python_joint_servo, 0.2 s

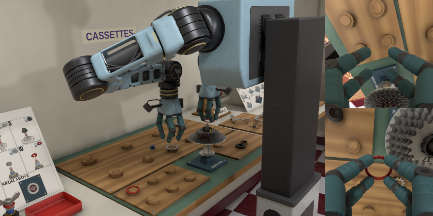R joints 70 52 -102 141 59 -83 -4, 276 -136 148, 0 0 -100, -10 99 0, 13, tips 19 -14 131, 19 15 131, -19 15 131, -19 -15 131. L joints 61 46 -96 140 -124 88 76, 263 107 145, 0 -1 -100, 94 -34 0, 22, tips 19 20 130, 19 -18 130, -19 -18 130, -19 18 130. Torso joints 863. Base. Camera -427 887 530, 66 -71 -27, -74 -67 -4
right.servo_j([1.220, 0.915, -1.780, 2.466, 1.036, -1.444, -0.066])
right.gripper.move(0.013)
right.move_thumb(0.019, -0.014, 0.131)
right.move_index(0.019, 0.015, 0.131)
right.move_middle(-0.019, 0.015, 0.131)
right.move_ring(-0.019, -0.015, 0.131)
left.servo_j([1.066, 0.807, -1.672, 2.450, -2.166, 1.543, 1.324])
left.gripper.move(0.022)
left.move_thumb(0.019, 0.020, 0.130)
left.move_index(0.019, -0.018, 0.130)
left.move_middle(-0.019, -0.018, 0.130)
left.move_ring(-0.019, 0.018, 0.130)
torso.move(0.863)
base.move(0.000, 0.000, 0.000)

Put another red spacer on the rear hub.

right.servo_j([1.249, 0.650, -1.700, 2.465, 1.144, -1.574, 0.156])
right.gripper.move(0.000)
right.move_thumb(0.019, -0.007, 0.128)
right.move_index(0.019, 0.002, 0.126)
right.move_middle(-0.019, 0.000, 0.126)
right.move_ring(-0.019, -0.002, 0.126)
left.servo_j([1.033, 1.070, -1.723, 2.463, -2.242, 1.397, 1.132])
left.gripper.move(0.026)
left.move_thumb(0.019, 0.021, 0.131)
left.move_index(0.019, -0.021, 0.131)
left.move_middle(-0.019, -0.021, 0.131)
left.move_ring(-0.019, 0.021, 0.131)
